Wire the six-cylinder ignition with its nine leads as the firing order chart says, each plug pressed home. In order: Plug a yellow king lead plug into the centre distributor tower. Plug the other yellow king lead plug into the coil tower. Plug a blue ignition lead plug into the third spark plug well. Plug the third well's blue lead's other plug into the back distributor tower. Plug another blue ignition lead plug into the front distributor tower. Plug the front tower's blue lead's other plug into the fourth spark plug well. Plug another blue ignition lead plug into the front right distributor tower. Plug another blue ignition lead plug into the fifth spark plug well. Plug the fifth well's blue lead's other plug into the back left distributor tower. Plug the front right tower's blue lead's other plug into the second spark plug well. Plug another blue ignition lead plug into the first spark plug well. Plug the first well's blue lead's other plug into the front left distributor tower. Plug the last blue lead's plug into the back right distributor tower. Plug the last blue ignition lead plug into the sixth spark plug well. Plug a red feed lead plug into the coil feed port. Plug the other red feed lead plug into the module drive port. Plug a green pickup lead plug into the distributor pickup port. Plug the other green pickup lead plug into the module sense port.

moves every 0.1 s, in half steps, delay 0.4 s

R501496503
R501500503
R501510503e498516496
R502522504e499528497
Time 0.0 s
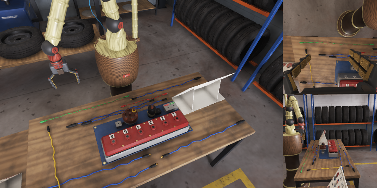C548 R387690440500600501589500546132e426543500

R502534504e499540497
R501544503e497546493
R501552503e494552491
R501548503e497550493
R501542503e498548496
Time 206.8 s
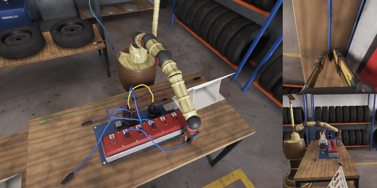C548 R592758379516598510444500583028e541648462

hold
hold
hold
hold
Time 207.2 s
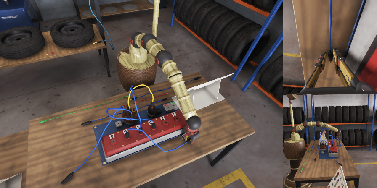C548 R592758379516598510444500583021e541648462

hold
hold
hold
R490472501499502502500
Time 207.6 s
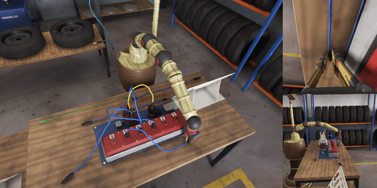C548 R592758379516598510444500583015e541648462

R483446501497504505500
R468416505489510517500
R455408514484516528500
R450408522480520537500
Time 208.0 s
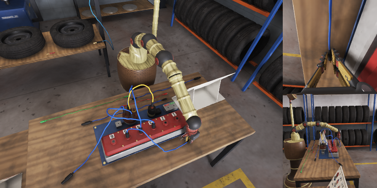C548 R592758379516598510444500583014e541648462

R447420527479522544500
R442428531480524549500
R437432535483526548500
R426434540484526550500
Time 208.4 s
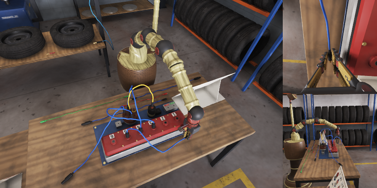C548 R585742380504600501452501588014e541633467

R417438546486526548500
R411442552488524547500
R409448555491524547500
R407458559493524548500
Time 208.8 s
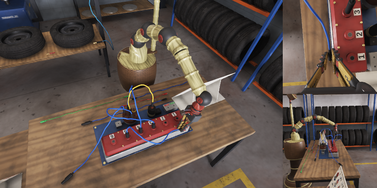C548 R573728387472595490467500594014e544619478

R405466558494524549500
R402472558497522553500
R400478554498522554500
R396480547499522552500
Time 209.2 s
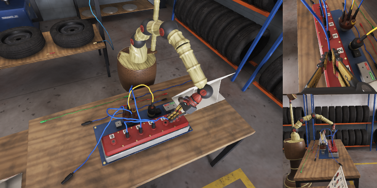C548 R555717397442580489482501598014e545612484

R391482536502522549500
R387488527501520546500
R389496521503516543500
R402512515504512534500
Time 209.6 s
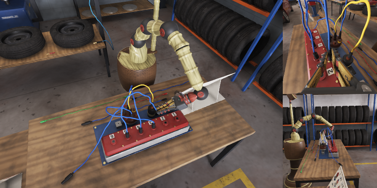C548 R536712408417555498497500600014e546613485

R420528513502508523500
R444532509501504513500
R464528508500502507500
R482514505
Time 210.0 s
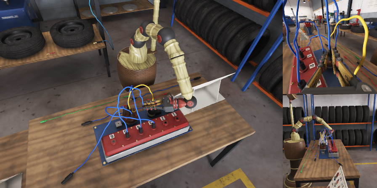C548 R514710413404528509510499600014e543620479

hold
hold
hold
hold
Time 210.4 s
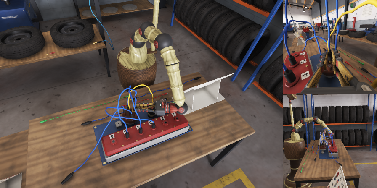C548 R503716415403519513513500599014e539627474

hold
R497502501
R498504499
R499508497
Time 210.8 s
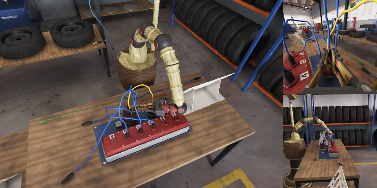C548 R503717415403519512513500599014e539627473

R499508497
R498508499
R498506499
R498508499
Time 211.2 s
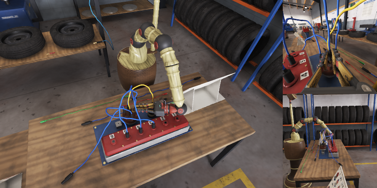C548 R503718415403519513513500599014e539628473

R497508501
R497508501
R499508502
R499508502
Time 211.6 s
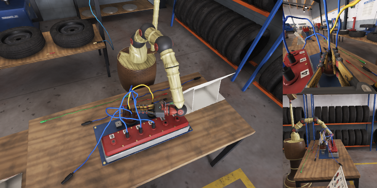C548 R503720414403519513513500599014e539630472

R498510503
R498512503
R498514503
R498512503
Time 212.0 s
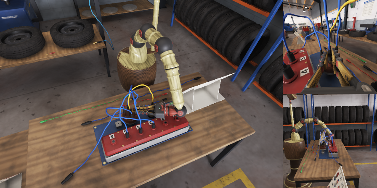C548 R503722414403519513513500599014e540632471

R496516502
R496518502
R496520502
R496520502
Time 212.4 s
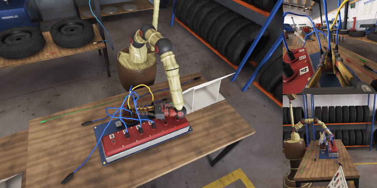C548 R503724414403518512513500599014e540633471

R496524502
R497498501501500498500
R496498502501500496500
hold
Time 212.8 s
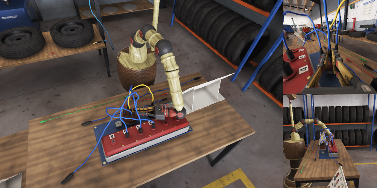C548 R504725414402517513513500599014e540635470

hold
hold
hold
R496496502501500496500
